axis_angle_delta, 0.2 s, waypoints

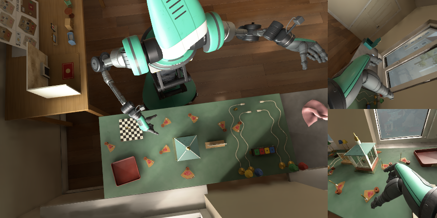R 391 -219 847, 16 70 -70, 97 -23 -1, 72, tips 15 -12 123, 15 106 124, 6 44 75, -10 40 66, -22 39 59. L 407 502 1291, 100 5 -7, 6 -99 12, 96, tips 15 12 123, 21 -106 124, 4 -106 125, -13 -107 122, -28 -104 102. Base. Camera 514 -206 2022, -17 6 -98, 33 95 0

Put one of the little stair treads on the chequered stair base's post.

right position: 0.1 0.0 -1.3; rotation: -0.80 -0.26 0.54 0.2; gripper: 6.8; thumb: 0.0 0.4 0.1; index: 0.0 -0.4 0.1; middle: 0.0 0.0 0.0; little: 0.0 0.0 0.0
left position: 0.0 0.0 0.0
base: 0.0 0.0 0.0
